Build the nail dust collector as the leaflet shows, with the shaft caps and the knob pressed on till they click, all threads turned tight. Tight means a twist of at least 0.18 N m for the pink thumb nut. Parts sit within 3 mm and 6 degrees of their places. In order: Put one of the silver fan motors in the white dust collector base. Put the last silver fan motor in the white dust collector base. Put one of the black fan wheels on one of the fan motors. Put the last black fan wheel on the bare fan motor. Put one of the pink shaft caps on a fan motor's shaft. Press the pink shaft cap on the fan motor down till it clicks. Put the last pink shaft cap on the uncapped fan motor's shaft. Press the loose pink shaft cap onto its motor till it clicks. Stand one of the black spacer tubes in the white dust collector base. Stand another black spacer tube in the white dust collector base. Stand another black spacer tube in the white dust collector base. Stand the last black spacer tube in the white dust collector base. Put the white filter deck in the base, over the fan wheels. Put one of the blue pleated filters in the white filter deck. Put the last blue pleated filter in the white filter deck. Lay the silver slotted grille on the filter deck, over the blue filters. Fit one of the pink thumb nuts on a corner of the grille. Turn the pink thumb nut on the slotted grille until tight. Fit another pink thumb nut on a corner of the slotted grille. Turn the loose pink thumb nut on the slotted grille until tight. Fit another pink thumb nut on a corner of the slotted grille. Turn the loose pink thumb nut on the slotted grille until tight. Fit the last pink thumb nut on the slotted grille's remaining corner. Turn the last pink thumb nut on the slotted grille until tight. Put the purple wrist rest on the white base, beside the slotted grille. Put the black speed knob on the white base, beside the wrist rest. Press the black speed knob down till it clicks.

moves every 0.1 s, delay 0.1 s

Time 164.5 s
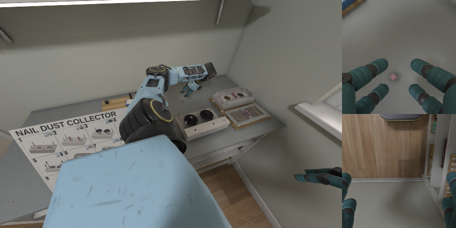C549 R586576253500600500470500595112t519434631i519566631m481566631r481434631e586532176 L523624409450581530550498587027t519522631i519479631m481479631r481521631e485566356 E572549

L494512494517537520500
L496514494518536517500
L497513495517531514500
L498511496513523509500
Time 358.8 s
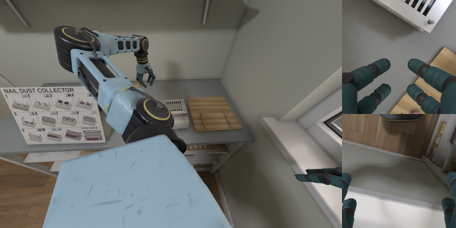C549 R586576252500600500470500595112t519434631i519566631m481566631r481434631e587532177 L461603404500600501418500443020t519518631i519482631m481482631r481518631e437531332 E572549

hold
hold
L500499498
L499501498500499500500t500505500i500495500m500496500r500504500
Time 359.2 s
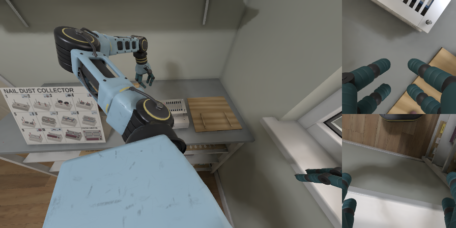C549 R586576252500600500470500595112t519434631i519566631m481566631r481434631e586532176 L460603404500600500419500442020t519518631i519482631m481482631r481518631e437531332 E572549

L493510498501491501500t500507500i500493500m500493500r500507500
L485522498502480502500
L475535499503467503500
L465542498504458504500
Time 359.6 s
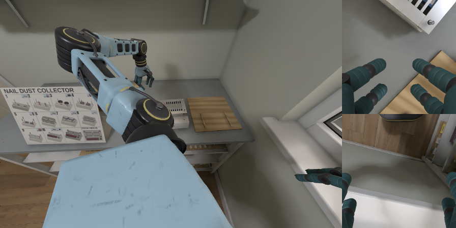C549 R586576253500600500470500595112t519434631i519566631m481566631r481434631e586532177 L458608403498600501427499432032t519524631i519476631m481476631r481524631e437531332 E572549

L456542496504452505500
L449536492503450505500
L444525485503449506500
L441515480502449507500
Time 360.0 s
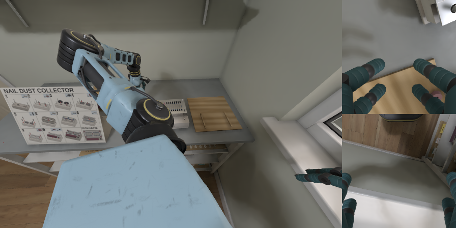C549 R586576252500600500470500595112t519434631i519566631m481566631r481434631e586532176 L441622402492600501480499402034t519525631i519475631m481475631r481525631e437533333 E572549

L439507475501449507500
L439503473499449507500
L441505474498451506500
L446510476498454506500
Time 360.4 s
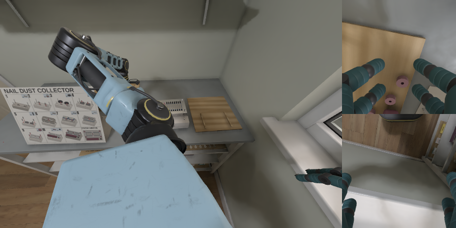C549 R586576253500600500470500595112t519434631i519566631m481566631r481434631e587532177 L424625395486599495531500405034t519525631i519475631m481475631r481525631e436532331 E572549

L459516482498462505500
L474519488498471504500
L487515494499482502500
hold
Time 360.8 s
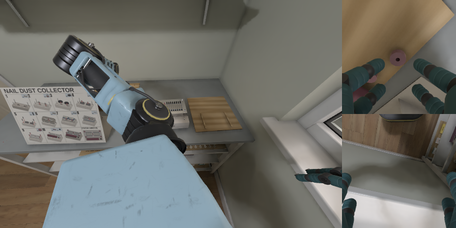C549 R586576253500600500470500595112t519434631i519566631m481566631r481434631e587532177 L411630389485598486567500426034t519525631i519475631m481475631r481525631e436536332 E572549

L498502498500497501500
hold
hold
hold
L497507496
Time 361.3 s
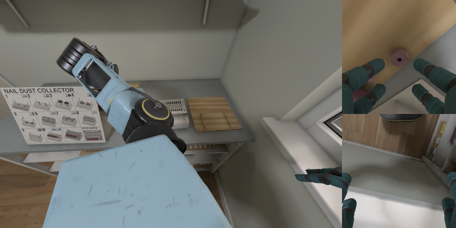C549 R586576252500600500470500595112t519434631i519566631m481566631r481434631e587532177 L410631389485598485571500429034t519525631i519475631m481475631r481525631e436538333 E572549

L495514493
L495518493
L497516495
L499510497
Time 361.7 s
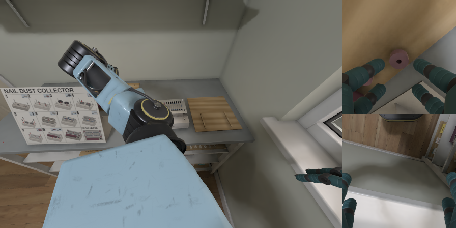C549 R586576253500600500470500595112t519434631i519566631m481566631r481434631e587532177 L409636387485598485571500429034t519525631i519475631m481475631r481525631e435540334 E572549

L499505499
hold
Lt500494500i500506500m500506500r500494500
Li500510500m500510500r500490500
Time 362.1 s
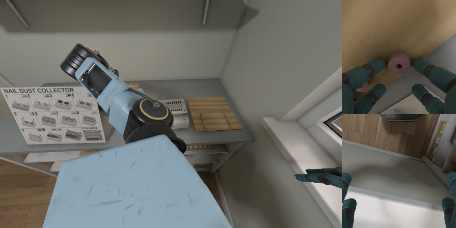C549 R586576253500600500470500595112t519434631i519566631m481566631r481434631e587532177 L408638387485598485571500429034t519525631i519475631m481475631r481525631e435541334 E572549

Lt500494500i500505500m500507500
Lt500494500i500505500m500505500r500495500
Lt500497499i500503499m500502499r500498499
Lt500494497i500510496m500508497r500494497
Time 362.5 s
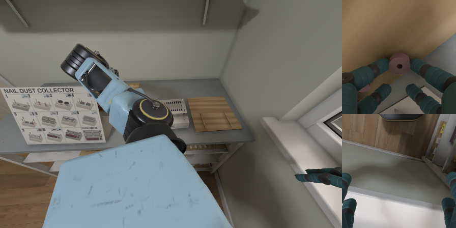C549 R586576253500600500470500595112t519434631i519566631m481566631r481434631e587532177 L408638387485598485571500429022t519519632i519481631m481482631r481517631e435541334 E572549

Lt500491496i500516494m500513495r500488495
Lt500490496i500517493m500514495r500487495
L500499498t500494498i500511496m500504498r500496498
Lt500497499i500507498m500496502r500504502
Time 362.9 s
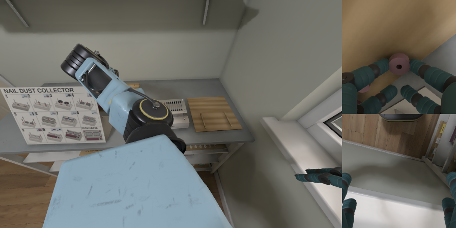C549 R586576253500600500470500595112t519434631i519566631m481566631r481434631e587532177 L408638387485598485571500429019t519518630i519483630m481493627r481507627e435541334 E572549

hold
Lt500496499
hold
hold
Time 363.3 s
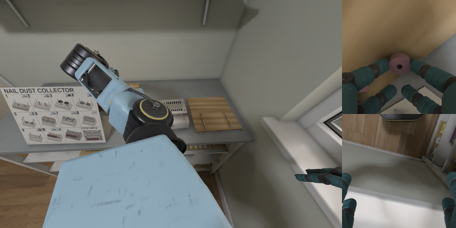C549 R586576253500600500470500595112t519434631i519566631m481566631r481434631e587532177 L409638387485598485571500429020t519519631i519482631m481489629r481511629e435541334 E572549

L500487499
L502475499
L510467499
L521465500t500494498i500508497m500501499r500499499
L536470501t500493498i500510496m500503498r500497498
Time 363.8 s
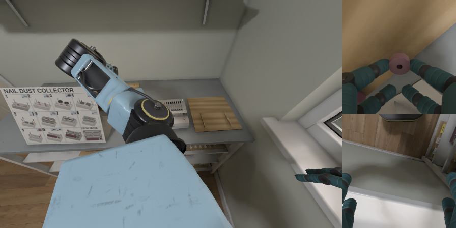C549 R586576252500600500470500595112t519434631i519566631m481566631r481434631e587532176 L410632387485598486571501429020t519519631i519482631m481489629r481511629e435537332 E572549

L548476502t500492498i500512496m500504498r500496498
L555483502t500491497i500513495m500505498r500495498
L557489501i500515495m500505498r500495498
L549492500t500490497i500516494m500505498r500495498
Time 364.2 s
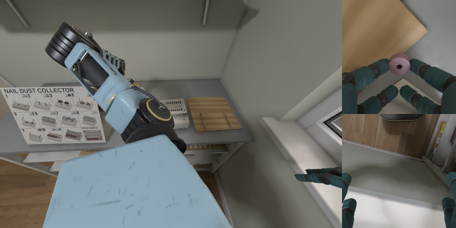C549 R586576253500600500470500595112t519434631i519566631m481566631r481434631e587532177 L423623388484598486571501429019t519518631i519483630m481492627r481508627e438528331 E572549

L539494500
L524496499
Lt500492498i500513496m500501500r500499500
Lt500495499i500508498m500496502r500504502
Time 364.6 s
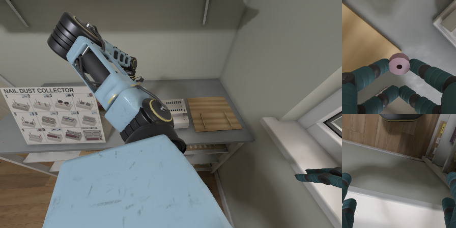C549 R586576253500600500470500595112t519434631i519566631m481566631r481434631e586532177 L437621388484598486571501429019t519518631i519483630m481494627r481507627e440525332 E572549

L501499499500500499500t500497499i500506498m500495502r500505502
L500499499i500507498
Lt500496499
B498502500
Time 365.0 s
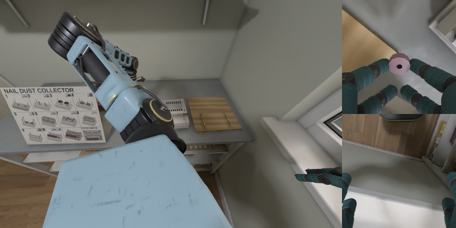C549 R586576253500600500470500595112t519434631i519566631m481566631r481434631e587532177 L439621388485598485571500429020t519519631i519482631m481489629r481511629e441525332 E572549

B491509500
B482519500
B473529500
B465536500
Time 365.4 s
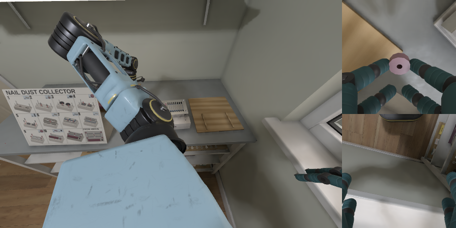C549 R585576253499600500470500595112t519434631i519566631m481566631r481434631e584532178 L437620389485598486571501429020t519519631i519482631m481489629r481511629e438525334 E572549

B460541500
B457544500
B457544500
B460541500
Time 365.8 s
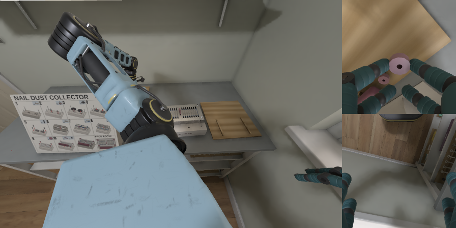C549 R586576253500600500470500595112t519434631i519566631m481566631r481434631e584532178 L438621388485598485571500429020t519519631i519482631m481489629r481511629e438525334 E572549

B465537501
B471530501
B479522500
B489512500
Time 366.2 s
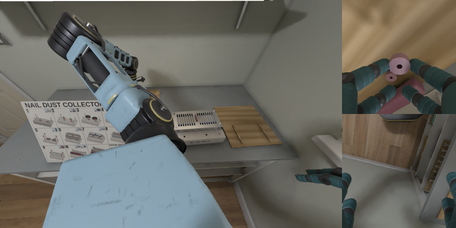C549 R586576252500600500470500595112t519434631i519566631m481566631r481434631e588532176 L439621388486598485571500429020t519519631i519482631m481489629r481511629e442525332 E572549

hold
hold
hold
hold
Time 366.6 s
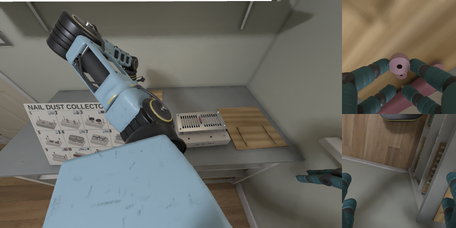C549 R586576252500600500470500595112t519434631i519566631m481566631r481434631e587532176 L439621388485598486571500429020t519519631i519482631m481489629r481511629e441524332 E572549

hold
hold
hold
hold
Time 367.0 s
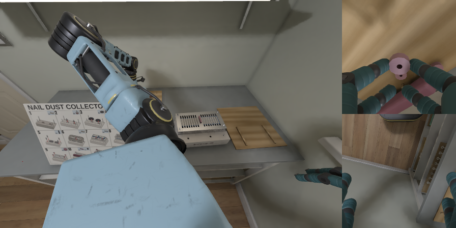C549 R586576253500600500470500595112t519434631i519566631m481566631r481434631e587532176 L438621388486598485571500429020t519519631i519482631m481489629r481511629e441525332 E572549

L514494494500496500500
L528490490500492500500
L545486486500488500500
L556482484500485500500
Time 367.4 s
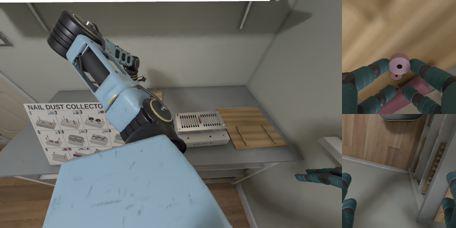C549 R586576253500600500470500595112t519434631i519566631m481566631r481434631e587532177 L442620387486598485573500432020t519519631i519482631m481489629r481511629e441523332 E572549

L563479483500483500500t500494498i500510496m500502499r500498499
L565477482500482500500t500493498i500511496m500504499r500496499
L564476478500481499500t500492497i500513495m500505498r500495498
L563477473500481499500t500491497i500514495m500506498r500494498
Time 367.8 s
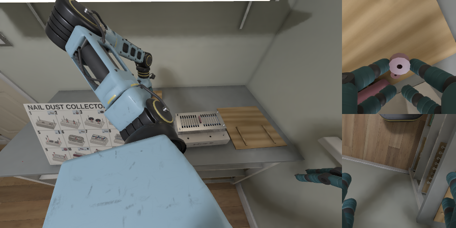C549 R586576253500600500470500595112t519434631i519566631m481566631r481434631e586532177 L461614382488598483584501446019t519518631i519483631m481490628r481510628e445518331 E572549

L561480467500481499500t500490496i500516494m500506497r500494497
L560484463499481499500m500504498r500496498
L559490458499481499500
L557495456499481499500t500491497e505498502
